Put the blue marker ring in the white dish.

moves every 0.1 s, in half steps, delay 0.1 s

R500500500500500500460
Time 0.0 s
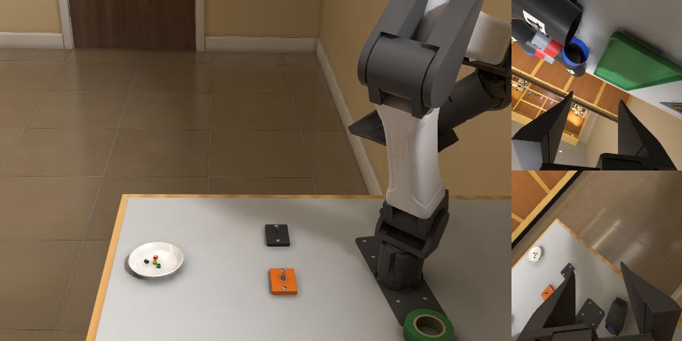C530 R543610475434568531556517581075 L529619264420559506510524404075

R496500499501494498460
R492502498500486494468
R483506493499472487500
R476510489499458481500
R469514484500444477500
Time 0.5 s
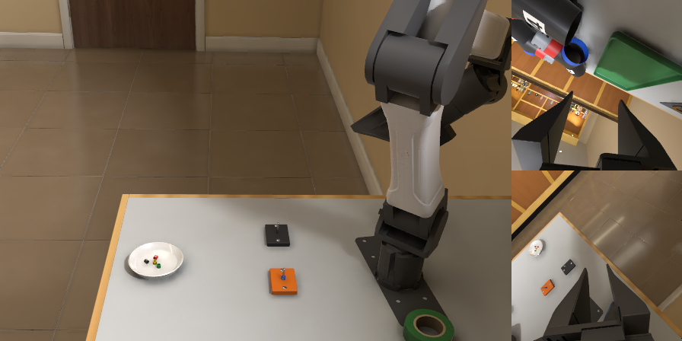C530 R541611474434572523547515587032 L529619264420559506510524404075

R464516478501434473500
R462518473504428470500
R458520470506426470500
R462520465508426471500
R465522460510426472500
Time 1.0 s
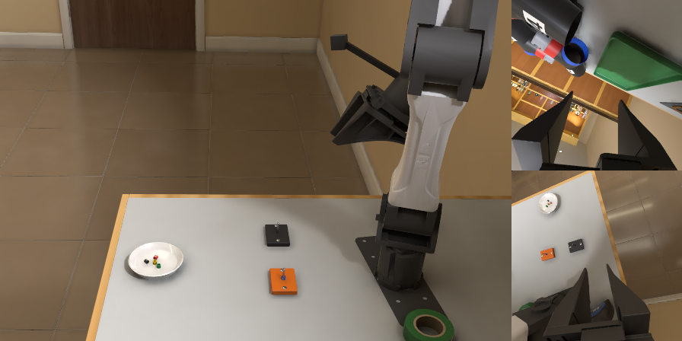C530 R532615469448585490497509600032 L529619264420559506510524404075

R468522456512426472500
R470524457513426473500
R472522457517426474500
R474520456521426477500
R477516453522426479500
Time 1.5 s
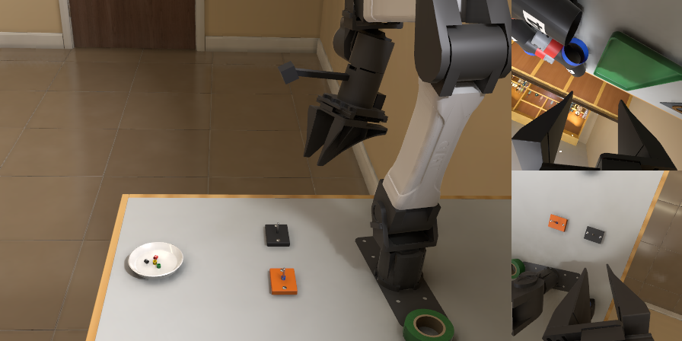C530 R525619459476594477447507584032 L529619264420559506510524404075

R480516451524426481500
R482516452525428482500
R486514451529428485500
R490512452530428487500
R490512450531426492500
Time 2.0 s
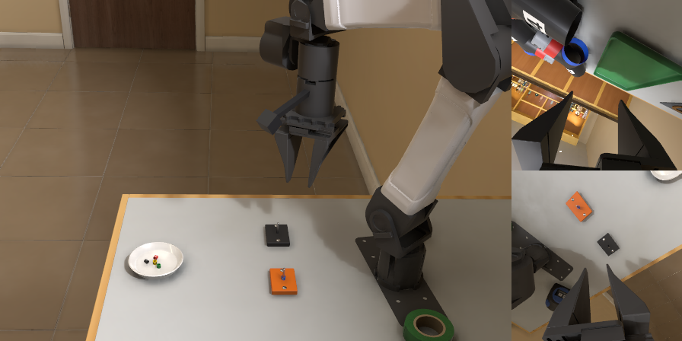C530 R520623447504600492407507536032 L529619264420559506510524404075

R492512450533428494500
R496514451533428499500
R500514452534428503500
R502514453533428509500
R504512453532430513500
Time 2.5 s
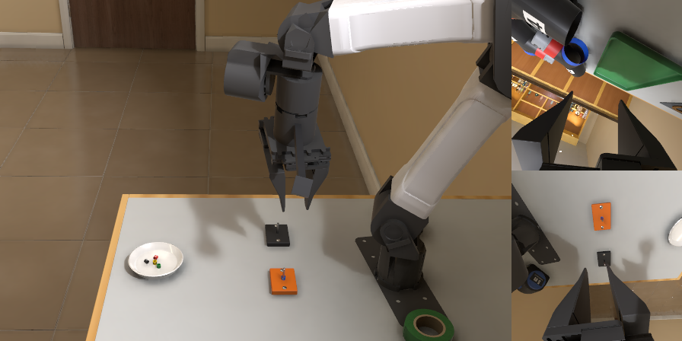C530 R519626435502598522403507479032 L529619264420559506510524404075

R505510456531430516500
R505512456527432522500
R505516456524436525500
R506520460518444525500
R504522468514454524500
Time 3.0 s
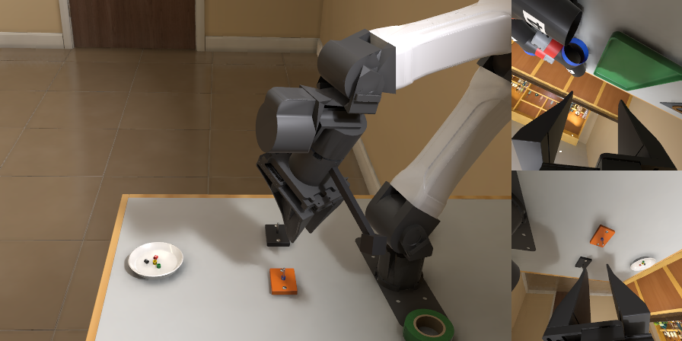C530 R520630424470589535428503430032 L529619264420559506510524404075

R501522480509466521500
R497522489507478514500
R497516497504488509500
hold
R498502501
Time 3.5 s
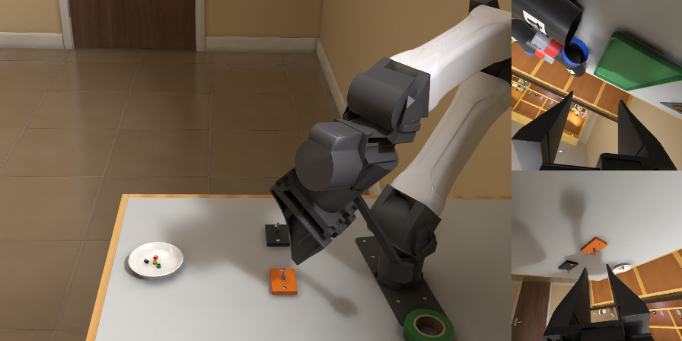C530 R521634420452582531446500416032 L529619264420559506510524404075

hold
R498500501500500500487
R495504503
R492512506502498501500
R487524509502498499500
R482536512503500497500
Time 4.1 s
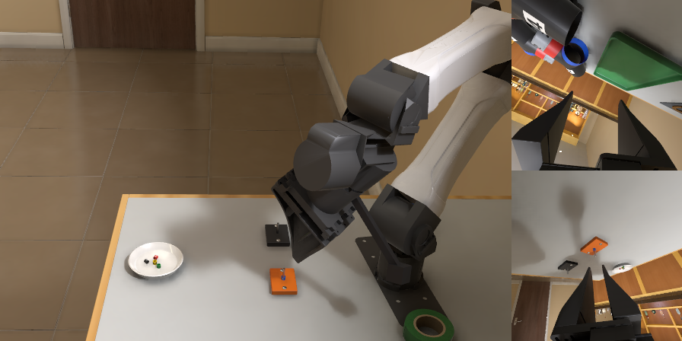C530 R520635421452582531446500416019 L529619264420559506510524404075

R480542513503500497500
R480542511
R485536510502498499500
R488528507
R491522504
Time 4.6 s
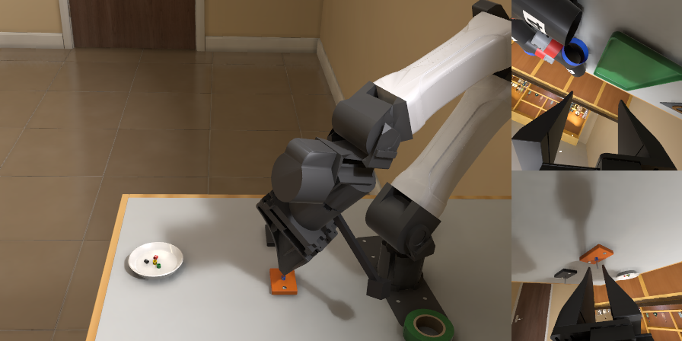C530 R516644424454582534445503416019 L529619264420559506510524404075

R494514500
R496508501
R498504499
hold
hold
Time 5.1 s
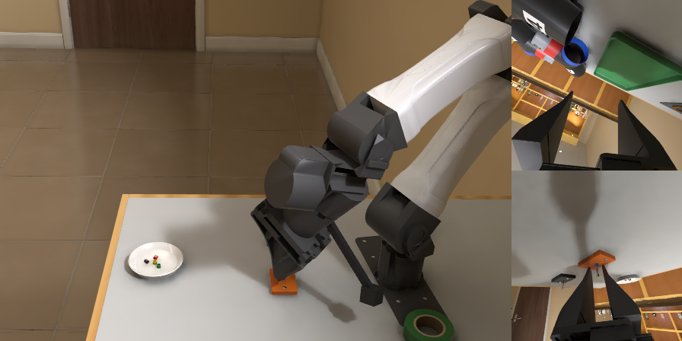C530 R515647425454582534446504416019 L529619264420559506510524404075

R500502500498498499481
hold
hold
R502500501502500499500
hold
hold
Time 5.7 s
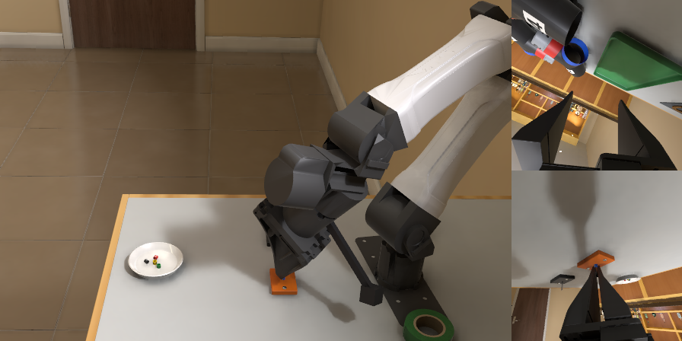C530 R514647424453582533446503416005 L529619264420559506510524404075

R501494502
R501486502
R499476502
R499466502
R498458501500498500500
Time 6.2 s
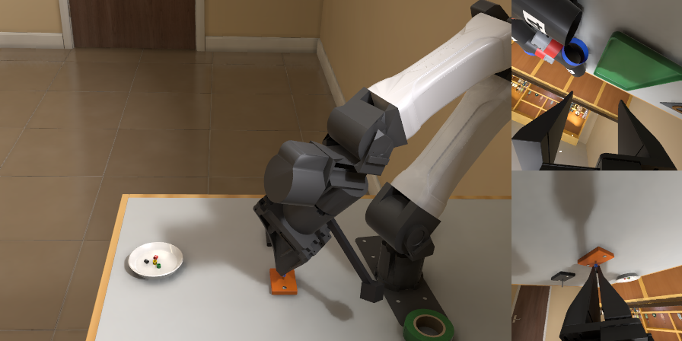C530 R514645424454582533446504416005 L529619264420559506510524404075

R489452503500494500500
R464456509500486500500
R436462514500480500500
R412472518499476502500
R395482520499474504500
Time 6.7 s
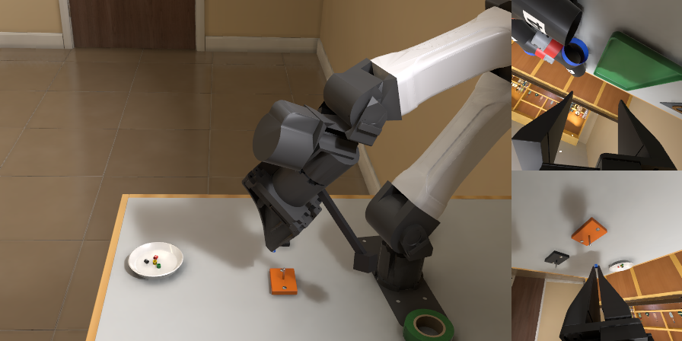C530 R508635426451582530452504412005 L529619264420559506510524404075

R391496521499474504500
R391508521499474502500
R397518520499474502500
R404526520499476502500
R421532516499480504500
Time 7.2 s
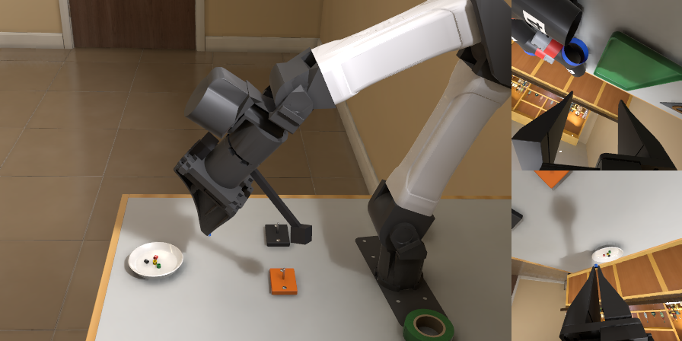C530 R484635431445582519470503405005 L529619264420559506510524404075

R441536511499484504500
R463532507499488502500
R481524503499492502500
R491514502
hold
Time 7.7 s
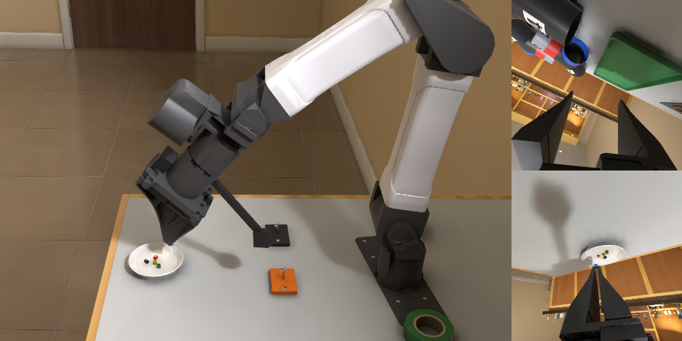C530 R472642434442581512481502402005 L529619264420559506510524404075

R498502499500498500500
hold
R498502499
R497506497
R497512495
R497518497
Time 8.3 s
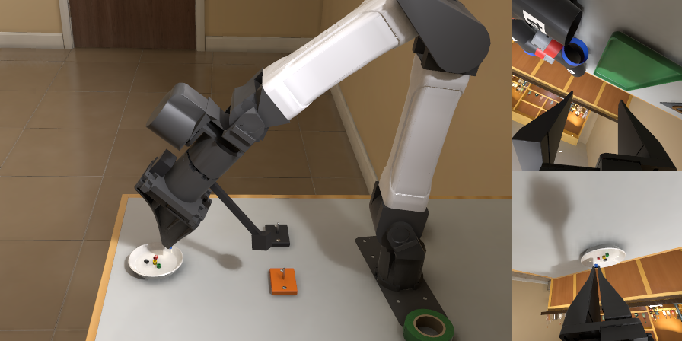C530 R472643433442581512482502402005 L529619264420559506510524404075

R496522499
R498520499
R498516499
R498512499
R496510499
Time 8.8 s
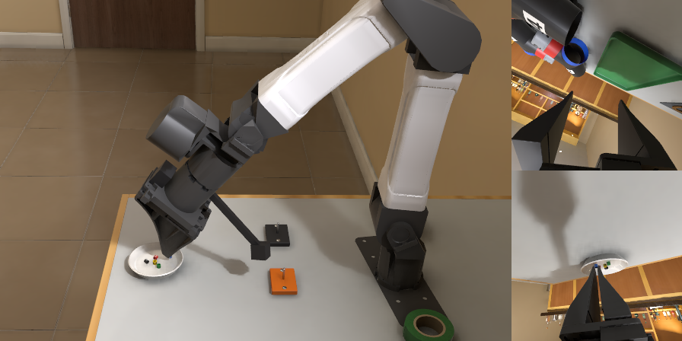C530 R472647433442581512483502402005 L529619264420559506510524404075

hold
hold
hold
R499502498500500500510
R499502498500500500508
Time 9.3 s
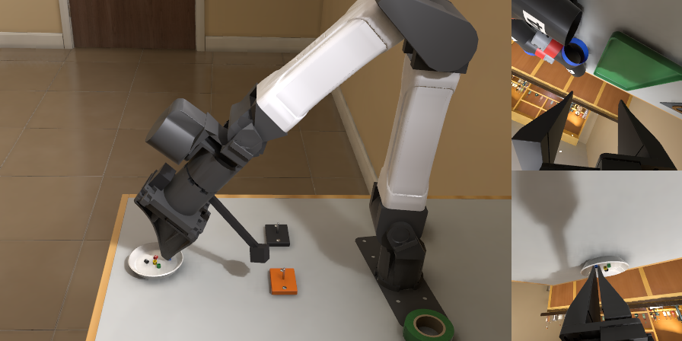C530 R472648433442581512483502402006 L529619264420559506510524404075

R498500499
hold
R500494500
R500482500
R506462500
R513442497
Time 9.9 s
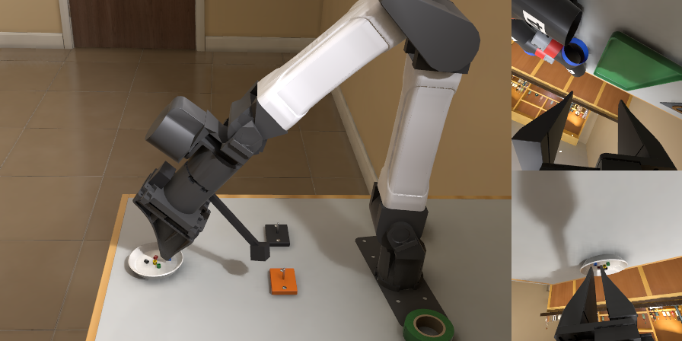C530 R472647433442581512483502402013 L529619264420559506510524404075

R523430498
R532430496
R534440497
R528456497
R519474497
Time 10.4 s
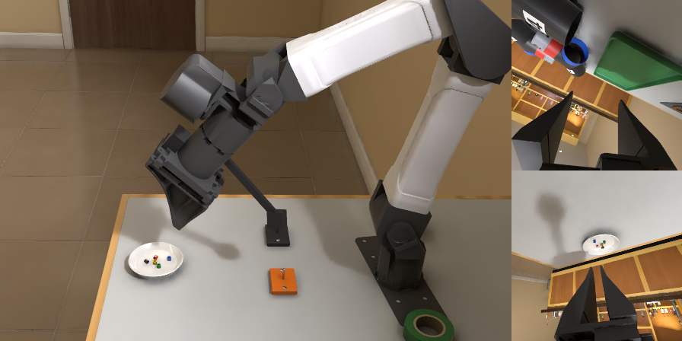C530 R477632432442581511483502401013 L529619264420559506510524404075

R511488499
hold
hold
R502498501500502500537
hold
hold
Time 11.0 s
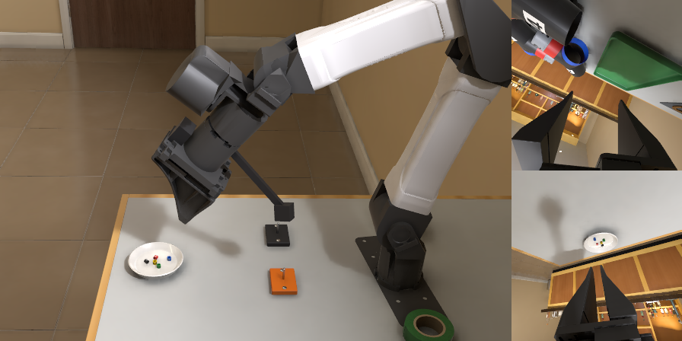C530 R479630432442581511483502401020 L529619264420559506510524404075

hold
hold
hold
hold
hold
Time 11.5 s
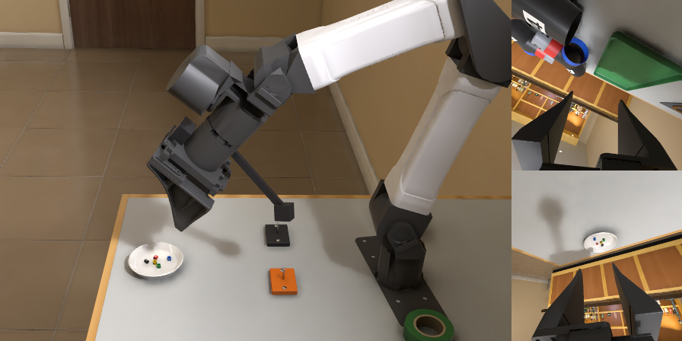C530 R479630432442581511483501401050 L529619264420559506510524404075

hold
hold
hold
hold
hold
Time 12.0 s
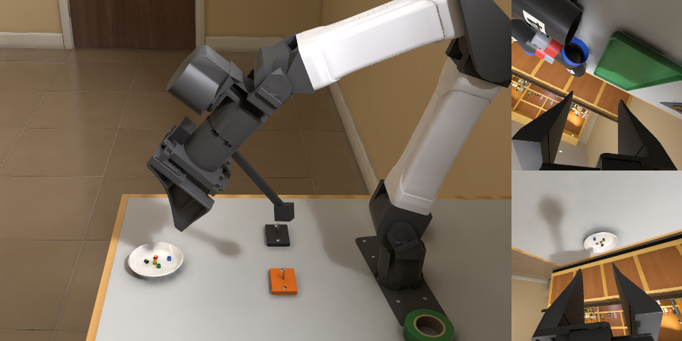C530 R479630432442581511483501401050 L529619264420559506510524404075

done
